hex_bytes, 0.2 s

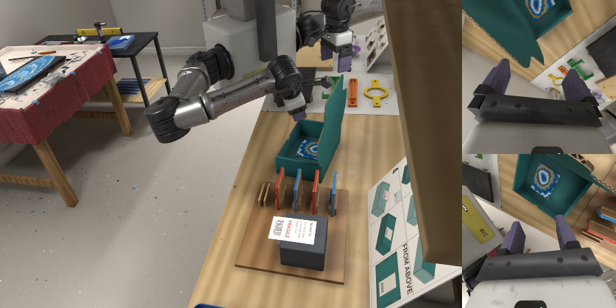R 123 581 947, 23 87 44, 18 41 -89, 56. L 267 518 1095, 0 100 0, -29 0 96, 94. Base. Camera 1688, -8 61 79, 99 12 0

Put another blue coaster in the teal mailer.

7E8A096B07017184F9A8E800800800800800800000800800800
